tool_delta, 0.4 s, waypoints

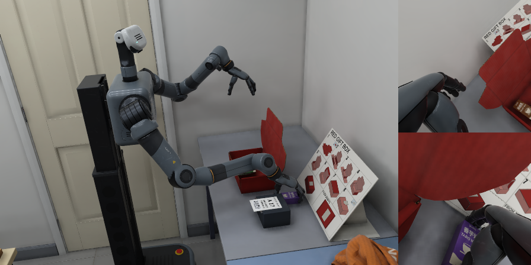R 309 968 1309, 0 100 0, 100 0 -4, 79, tips 16 2 124, 28 96 125, 6 98 124, -17 92 121. L 163 622 1733, 0 100 0, -99 0 13, 96, tips 17 13 122, 29 -106 124, 6 -107 125, -18 -107 121. Base. Camera 1770, -4 43 90, 100 8 0

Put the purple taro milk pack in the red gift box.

R500501463500500500485t502520500i499488501m500493500r500500500 L500500500t500500500i500500500m500500500r500500500 B500500500
